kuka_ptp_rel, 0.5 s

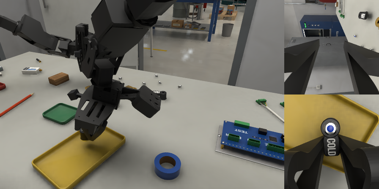R joints 64 8 119 10 41 135, 204 -115 39, -2 24 -97, 98 21 4, 16. L joints 39 39 87 118 50 -47, 463 -28 130, 15 -99 -9, 3 9 -100, 34. Camera -77 -329 331, 81 30 -50, 34 -94 0

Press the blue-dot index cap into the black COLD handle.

R: PTP_REL {A1 0.14, A2 1.59, A3 0.10, A4 0.31, A5 -0.56, A6 -0.64}
R: GRIP(5.9)
